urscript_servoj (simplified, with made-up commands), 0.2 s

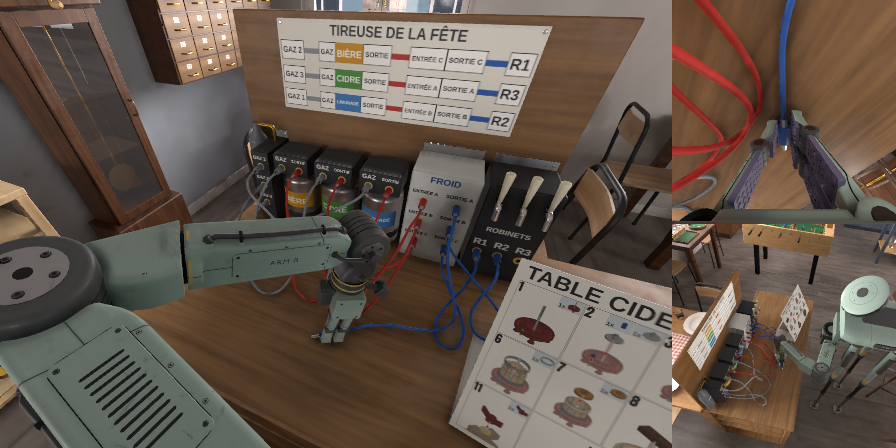R joints -86 106 93 132 -98 -88 -166, 533 164 23, -11 16 -98, -85 -53 1, 15. Torso joints 602. Base. Camera 235 33 563, 72 30 -63, 38 -92 0
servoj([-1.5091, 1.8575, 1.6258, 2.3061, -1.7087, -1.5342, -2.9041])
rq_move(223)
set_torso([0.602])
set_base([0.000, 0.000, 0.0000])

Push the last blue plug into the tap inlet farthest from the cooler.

servoj([-1.5002, 1.8850, 1.5579, 2.2740, -1.7762, -1.5730, -2.8863])
rq_move(255)
set_base([0.000, 0.000, 0.0001])
